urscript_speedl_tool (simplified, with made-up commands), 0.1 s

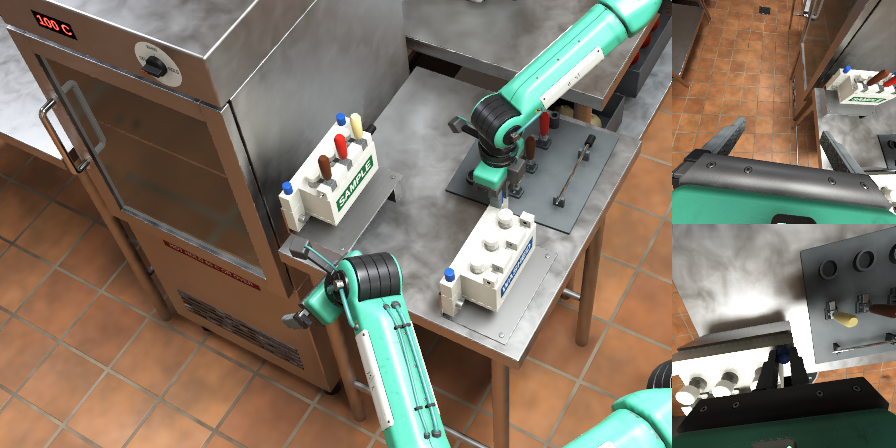R 98 1417 1076, 0 100 0, 53 0 85, 16. L -214 1232 778, -49 77 42, 65 0 76, 110. Camera 2398, -12 80 59, 99 15 0

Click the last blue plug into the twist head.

right: speedl(in_tool([-0.004, 0.001, -0.002, 0.00, 0.00, 0.00]), a=5)
right: rq_move(171)
left: speedl(in_tool([0.000, 0.000, 0.000, 0.00, 0.00, 0.00]), a=5)
left: rq_move(0)
